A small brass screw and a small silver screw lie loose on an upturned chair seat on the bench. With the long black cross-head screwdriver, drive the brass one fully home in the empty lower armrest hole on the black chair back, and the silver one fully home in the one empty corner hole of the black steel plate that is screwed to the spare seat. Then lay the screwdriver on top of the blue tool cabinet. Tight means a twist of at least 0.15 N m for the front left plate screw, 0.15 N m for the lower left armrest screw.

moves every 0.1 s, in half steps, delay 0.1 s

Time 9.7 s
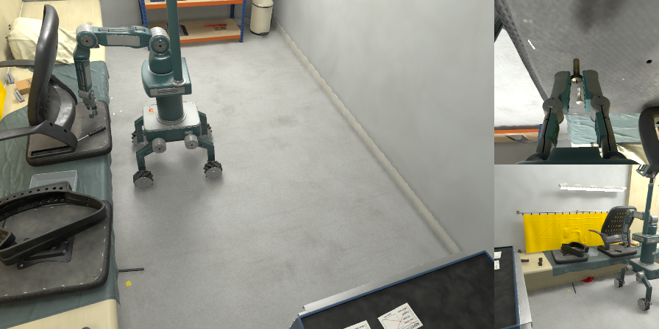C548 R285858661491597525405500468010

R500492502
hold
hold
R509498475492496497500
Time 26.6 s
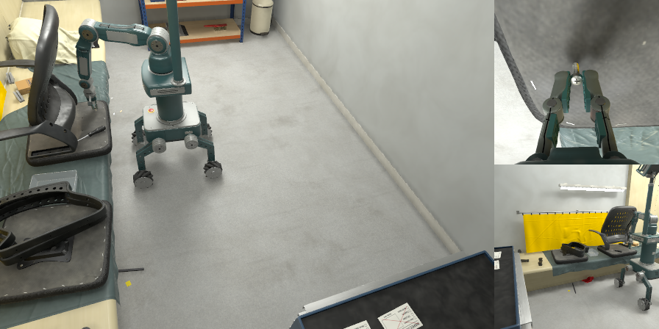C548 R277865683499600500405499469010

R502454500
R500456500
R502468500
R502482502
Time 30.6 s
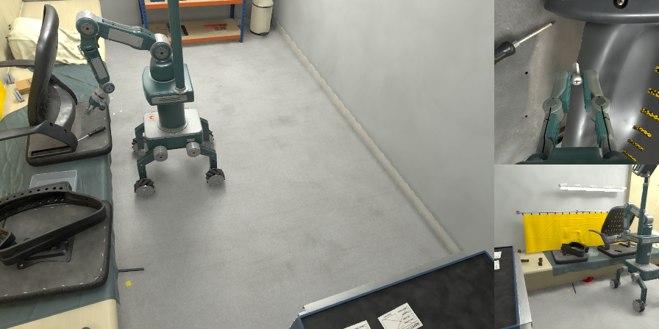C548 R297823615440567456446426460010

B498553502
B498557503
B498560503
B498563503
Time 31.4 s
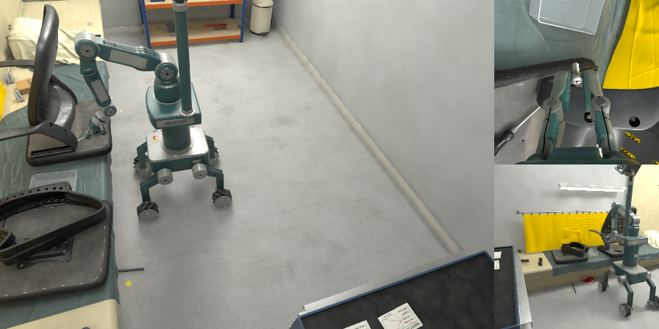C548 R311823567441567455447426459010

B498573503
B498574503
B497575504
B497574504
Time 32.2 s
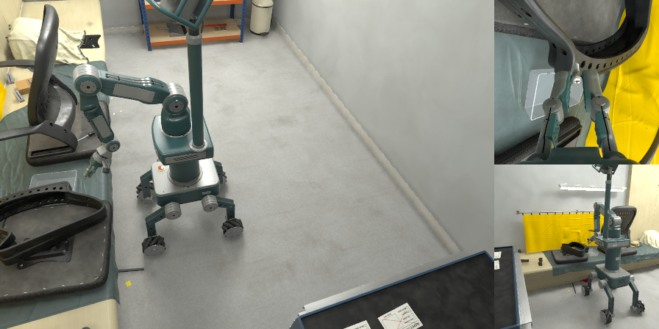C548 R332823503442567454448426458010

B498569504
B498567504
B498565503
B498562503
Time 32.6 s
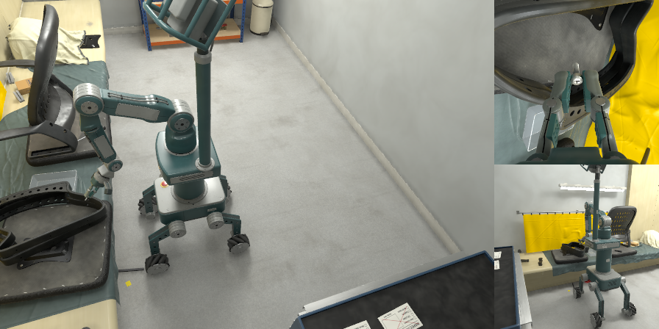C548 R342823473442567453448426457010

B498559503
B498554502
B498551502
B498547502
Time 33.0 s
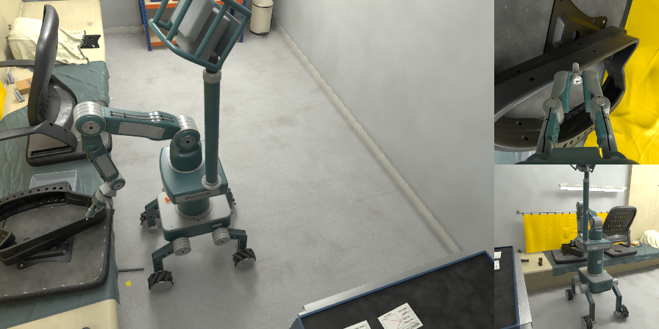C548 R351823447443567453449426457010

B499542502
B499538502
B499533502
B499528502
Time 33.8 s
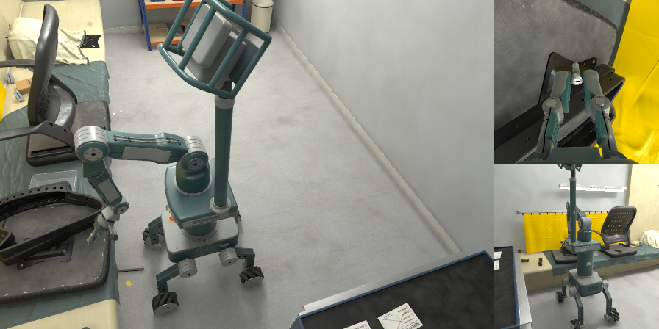C548 R361823419443567452449426456010

hold
hold
hold
hold
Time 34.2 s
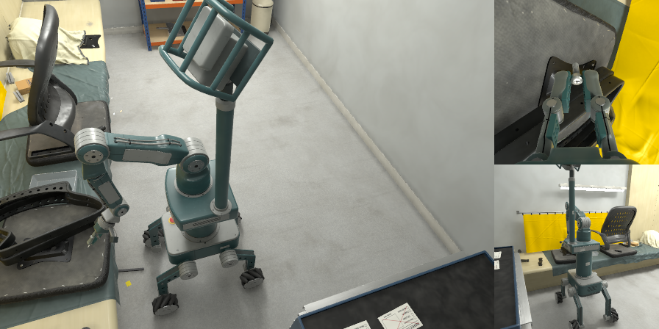C548 R361823417443567452449426457010

hold
R492508501505502495500
R480520503513504488500
R464530505519508479500
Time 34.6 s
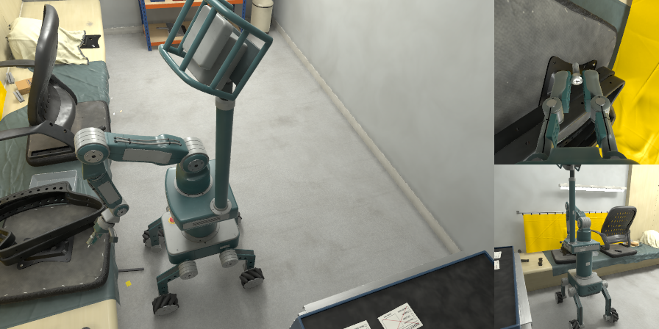C548 R361824417444568453448427456010

R452532506525510475500
R446528505527512474500
R444520501523514475500
R437510498521516473500
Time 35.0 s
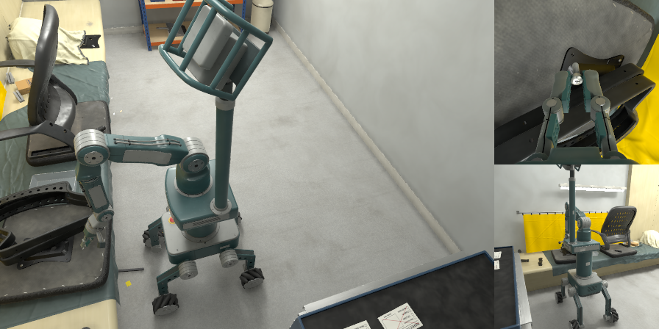C548 R351831418454583469434445449010

R435502496519516473500
R439498498517516474500
R446500503516518472500
R455502508514518470500
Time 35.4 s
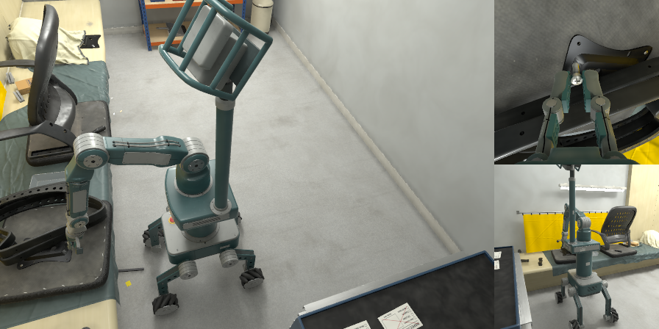C548 R337833417469594487419467452010

R463508511512518468500
R463516509510520466500
R458524503508518469500
R449542493504512483500
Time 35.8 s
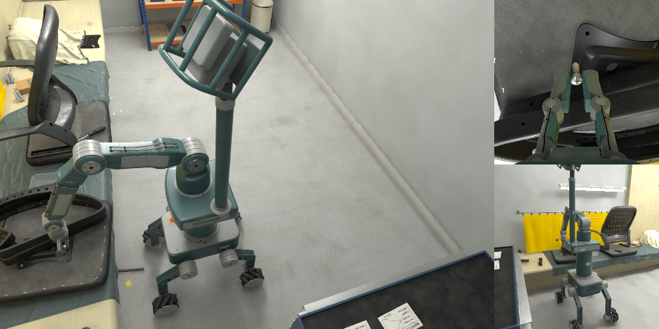C548 R328835418492600499408492462010

R444560487499508496500
R465568493
R492562499
R504550501
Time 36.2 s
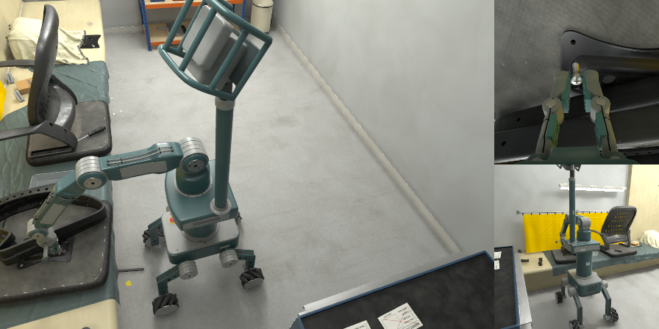C548 R318849417500600500405500468010

R504532503500500500500
R502514502
R502502502
hold
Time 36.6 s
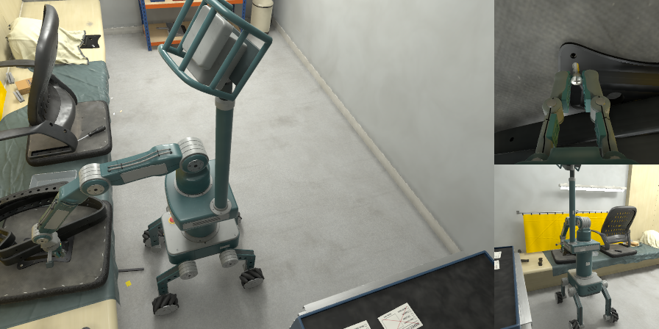C548 R319856417500600500405500468010

hold
hold
hold
R502514514497500504500
R503532522495500509500
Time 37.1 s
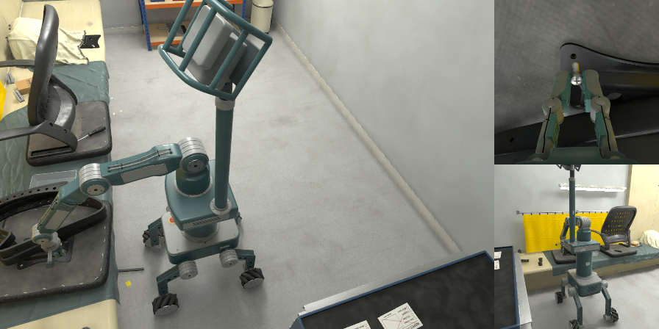C548 R319856417499600500405499468010

R503534520497500506500
R501524508499500504500
R500510502
hold
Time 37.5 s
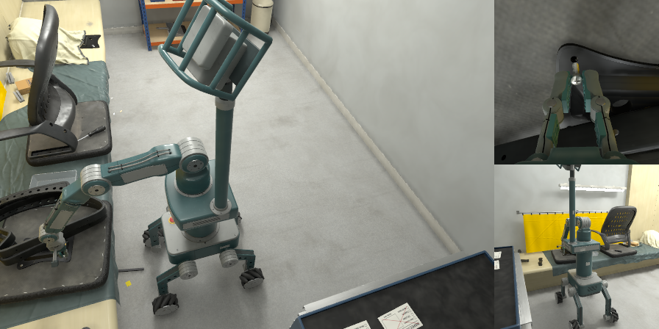C548 R319863420495600498405495468010

R502496502
hold
hold
R500498502
R500502502
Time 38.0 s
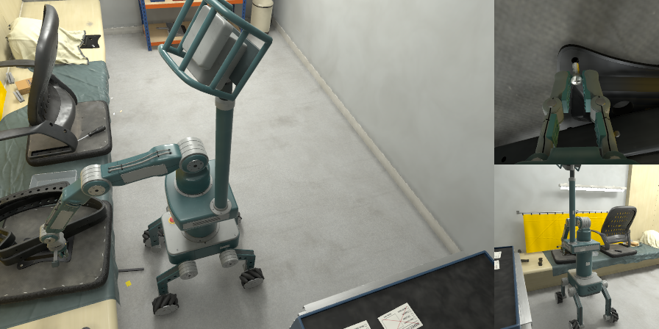C548 R319863420495600498405495468010

R502502500
R502502500
R500502500
R500502502
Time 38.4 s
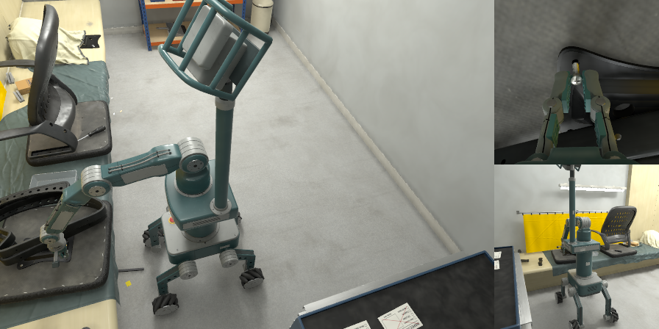C548 R319864420495600498405495468010

R500502502
R500502502
R502502502
R502502500
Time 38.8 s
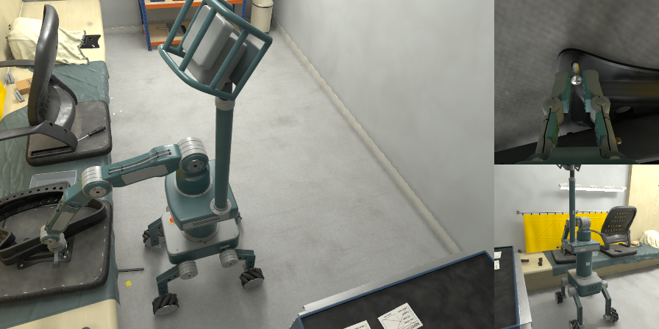C548 R319865420495600498405495468010

R500502500
R500502500
R500502502
R500502502
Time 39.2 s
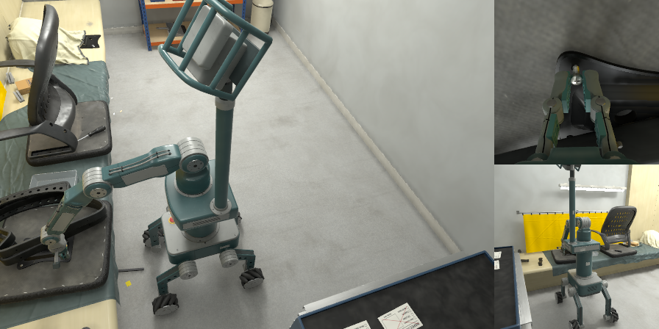C548 R319867420495600498405495468010

R500502502
R502502502
hold
hold
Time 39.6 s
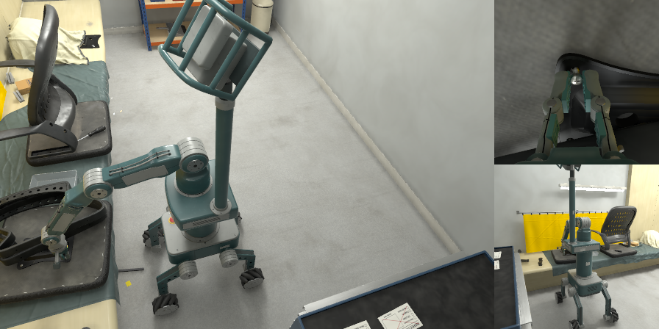C548 R319868420495600498405495468010

hold
R500496500500500500514
hold
hold
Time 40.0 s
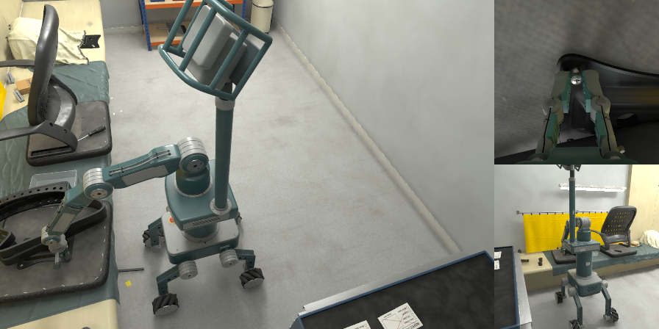C548 R319868420495600498405495468013

hold
hold
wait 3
R502490502
R502476502
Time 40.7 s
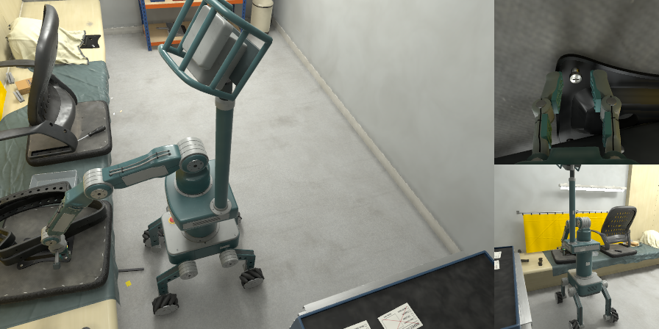C548 R319868420495600498405495468024

R502460502
R504446501
R504452503
R502474502
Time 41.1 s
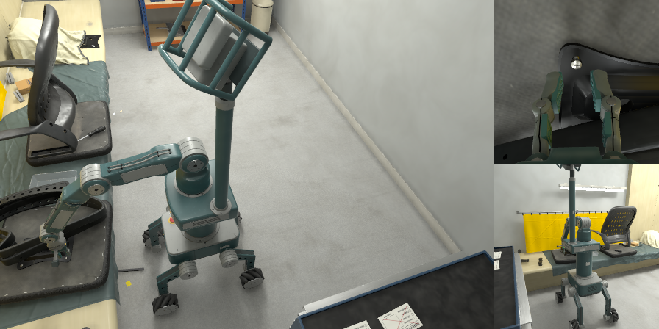C548 R319861420495600498405495468024

hold
hold
hold
R508472503498500500530
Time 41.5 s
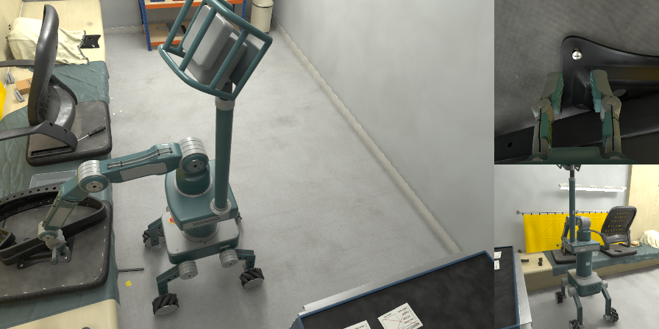C548 R320858420495600498405495468024

R519446508
R538426515500500498500
R556424525499504494500
R555440531488512485500
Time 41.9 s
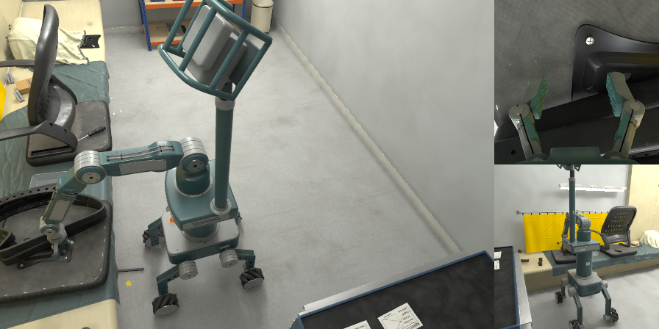C548 R325847422496600497405496469054

R543468533477522477500
R528480527471526478500
R514480518467528482500
R506478511464528487500
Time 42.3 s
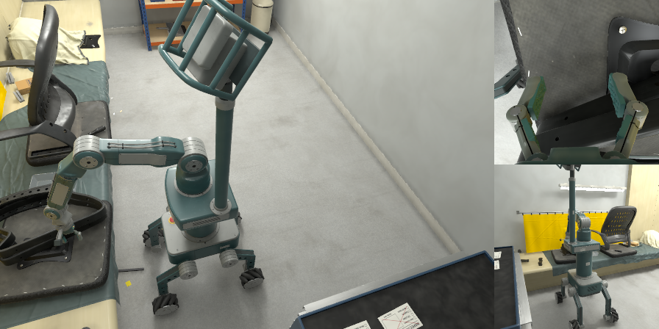C548 R333840428508598480401505484054

R503476510462528489500
R508474513462528491500
R513474519463530493500
R515476524463534497500
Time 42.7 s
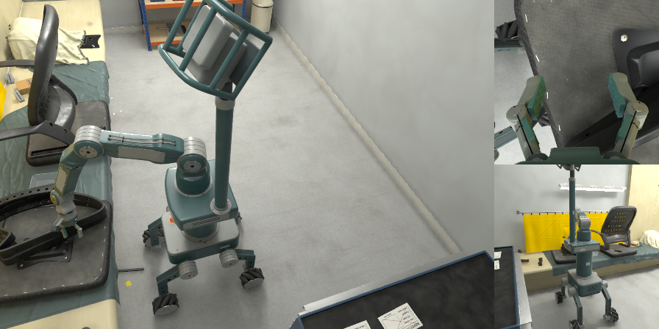C548 R335834431507586449401512506054

R518476530464538499500
R520478528468538500500
R519478522470538502500
R517476510475536507500
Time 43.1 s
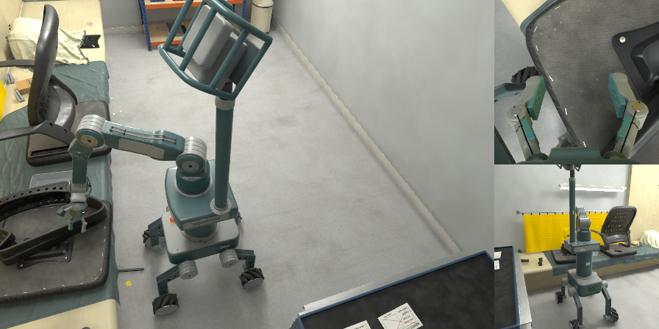C548 R338830436492573432405515527054

R516474502479534511500
R514474500485534512500
R511476509490534513500
R514476518496536515500
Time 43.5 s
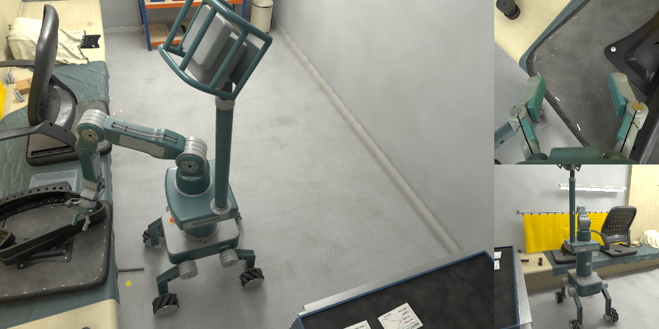C548 R342825438466560428415512551054

R516478528502538516500
R516482530508532513500
R514488528507524509500
R511492521507516505500
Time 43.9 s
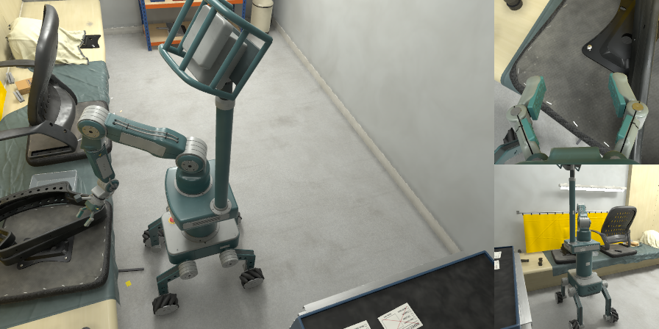C548 R345822443446558439427504568054

R508494515504512503500
R507496507502506502500
hold
hold
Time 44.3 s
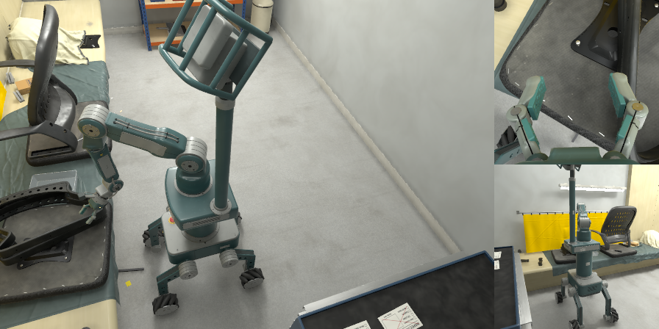C548 R346821446441559445432500573054

hold
B500498500
R500496502 B500494500
B499489500
B499483500
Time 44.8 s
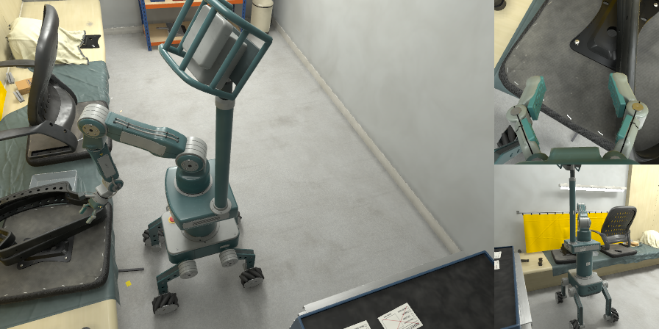C548 R346821447441559445432500573054

B498476500
B498470500
B498466500
B498461500
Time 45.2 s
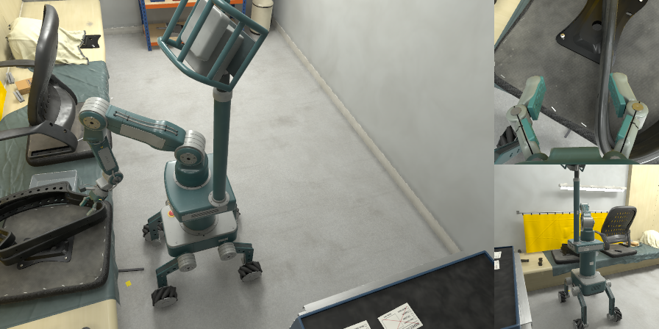C548 R342821460441559445432500573054

B497456500
B496451500
B496447500
B496443500
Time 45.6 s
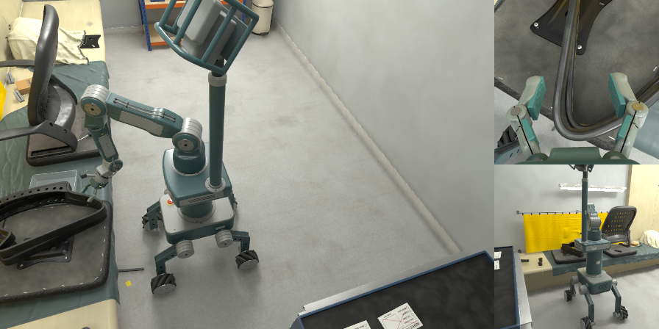C548 R338821477441559445432500573054

B496439500
B496437500
B496434499
R502498500 B496431499
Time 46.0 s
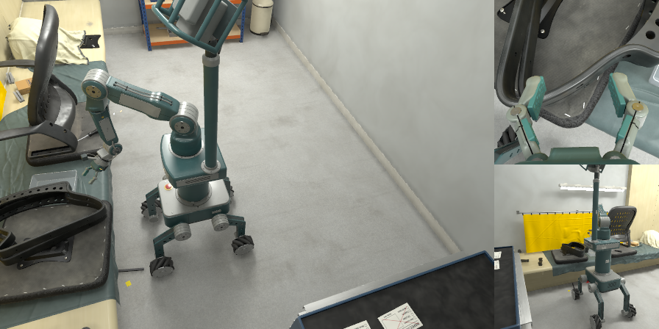C548 R332821503441559445432500573054

B495428500
B495427500
B495426500
B496426500
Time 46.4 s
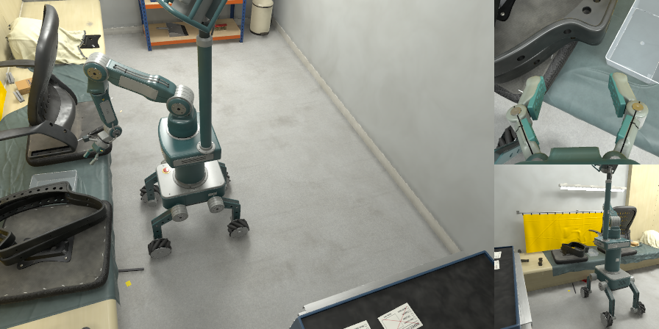C548 R323821537441559445432500574054

B495426500
B495426500
B495428500
B495429500
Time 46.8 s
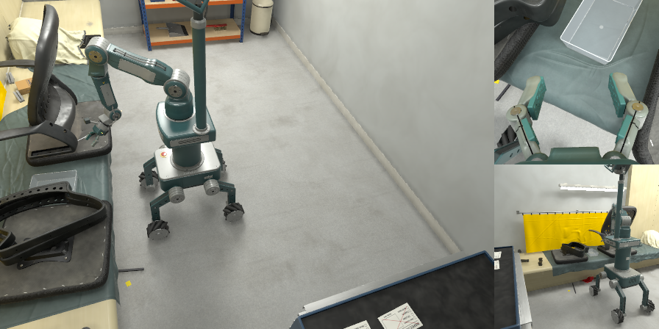C548 R316821564441559445432500574054

B495431500
B496433500
B496435499
B496438499
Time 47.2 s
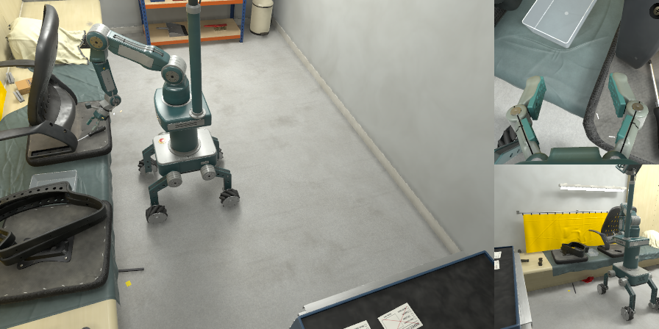C548 R309821593441559445432500574054

B496443500
B497447500
B497451500
B497455500
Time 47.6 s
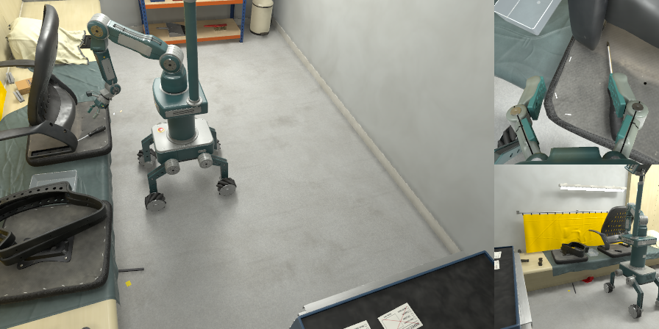C548 R302821618441559445432501574054

B497459500
B498465500
B498471500
B498477500
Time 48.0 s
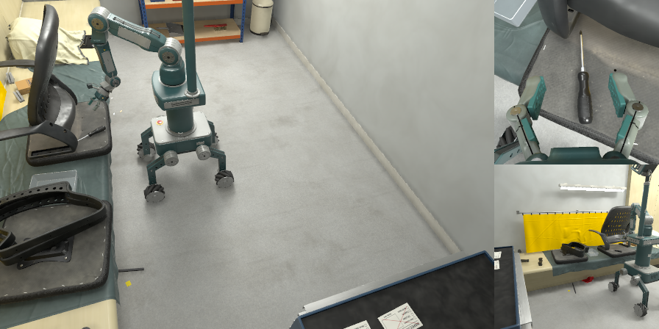C548 R298821635441559445432501574054

B499482500
B499488500
B500493500
hold
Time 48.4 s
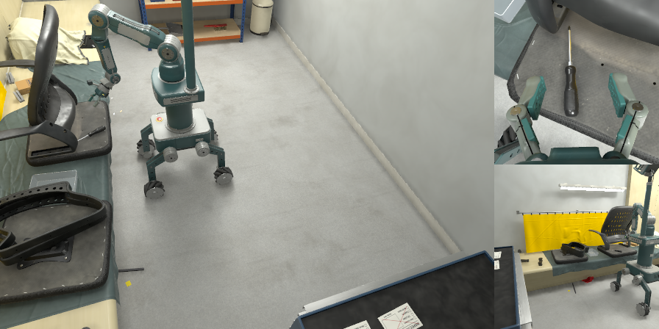C548 R297821641441559445432500574054

hold
hold
hold
hold
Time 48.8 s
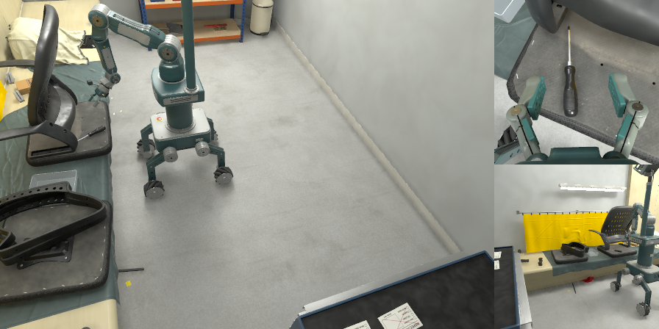C548 R297821641441559445432500574054

R514510512497498504500
R527528525491494511500
R541546535483492520500
R548560540476494529500
